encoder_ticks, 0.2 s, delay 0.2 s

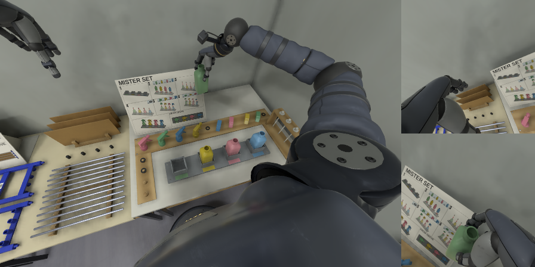R joints 69 68 -61 101 71 -62 43, 589 -334 311, 3 25 -97, 100 -10 1, 45, tips 16 16 124, 24 76 125, 7 76 125, -10 43 56, -22 42 51. L joints 101 27 -70 89 67 -97 56, 602 96 488, 0 0 -100, -100 0 0, 96, tips 15 12 123, 21 -106 124, 4 -106 125, -13 -107 122, -28 -104 102. Torso joints 783. Base. Head -31 56. Camera 111 -37 682, 48 -29 -83, -52 -85 0
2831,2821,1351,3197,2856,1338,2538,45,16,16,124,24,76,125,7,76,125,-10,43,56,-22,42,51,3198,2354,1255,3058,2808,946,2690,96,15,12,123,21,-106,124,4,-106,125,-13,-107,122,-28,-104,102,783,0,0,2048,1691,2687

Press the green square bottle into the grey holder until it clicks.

2753,2830,1323,3410,2679,1319,2803,30,19,48,116,22,59,121,6,61,120,-10,43,55,-22,42,51,3198,2354,1255,3058,2807,947,2690,96,15,12,123,21,-106,124,4,-106,125,-13,-107,122,-28,-104,102,783,0,0,2048,1692,2687
